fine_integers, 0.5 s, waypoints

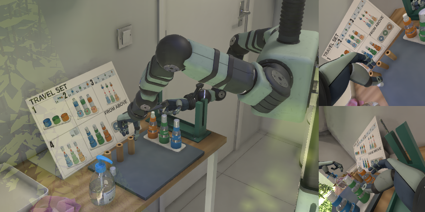R 475 -91 99, -6 100 -4, 100 6 0, 40, tips 13 13 104, 20 66 105, 5 66 105, -8 34 55. L 508 184 147, -1 0 -100, -93 37 1, 34, tips 13 -16 104, 20 -63 106, 5 -63 105, -8 -34 55. Base. Camera -63 1332 953, 33 -81 -48, -93 -37 0
47537,-9063,9941,-11966,-12660,-11469,4049,1268,1270,10432,1992,6578,10527,523,6581,10489,-819,3406,5545,50773,18363,14664,17590,-25932,-63,3386,1264,-1608,10442,2020,-6252,10551,541,-6256,10518,-807,-3402,5542,0,0,0

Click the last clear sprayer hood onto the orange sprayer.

47543,-9092,9934,-11965,-12653,-11472,4031,1313,1223,10437,1958,6591,10526,516,6642,10486,-823,3422,5505,54713,24867,9313,25526,-18383,-118,3421,1281,-1539,10441,2018,-6258,10549,538,-6305,10520,-809,-3402,5552,14,-8,-4
